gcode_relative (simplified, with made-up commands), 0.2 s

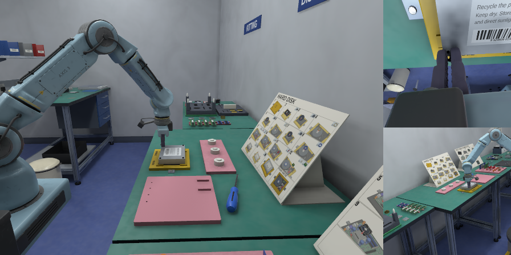R 426 -400 871, 0 1 -100, -99 -15 0, 5. Base. Camera -508 -496 1219, 96 -3 -29, -3 -100 0

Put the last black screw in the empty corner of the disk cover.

G91 G1 X-0.3 Y-1.0 Z0.0 A-0.3 B0.4 C-24.5 S0.0
